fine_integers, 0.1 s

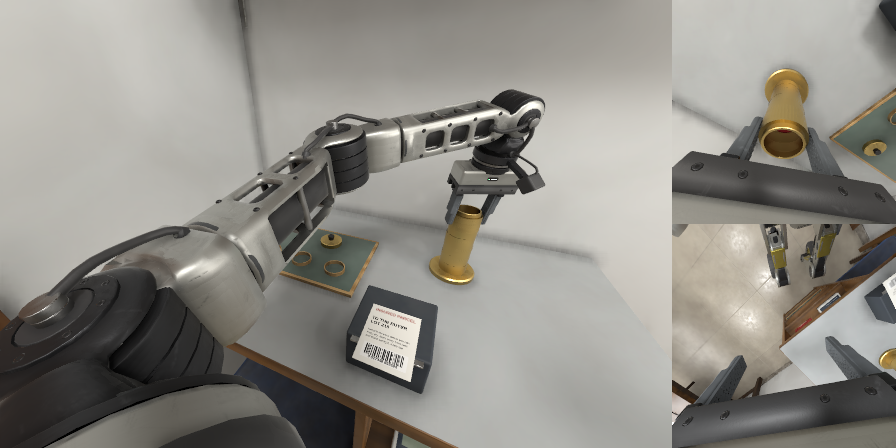R 306 -152 302, 0 0 -100, 0 100 0, 110. L 599 258 145, 12 16 -98, -78 62 1, 59. Base. Head 52 29. Camera 97 71 387, 54 68 -49, 78 -62 0
30608,-15206,30244,-24,-31403,-20,11000,59922,25846,14507,-12859,26713,1330,5868,0,0,0,8994,5115

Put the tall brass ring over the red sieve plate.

30577,-15216,30251,-24,-31406,-21,11000,59906,25851,14500,-12856,26714,1328,4991,-1,0,2,8976,5123
